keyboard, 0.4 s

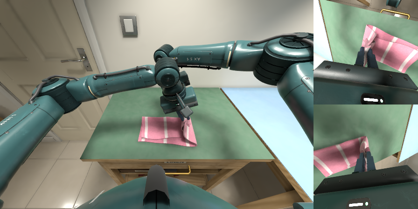R 111 316 388, 40 91 -9, 92 -40 4, 8. L 109 315 286, 40 91 9, -92 40 3, 11. Base. Head 0 41. Camera 592, 0 66 75, 100 0 0

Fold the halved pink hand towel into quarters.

R> d24 w1 x2 L> d25 w1 x5 B -1 26 0.1
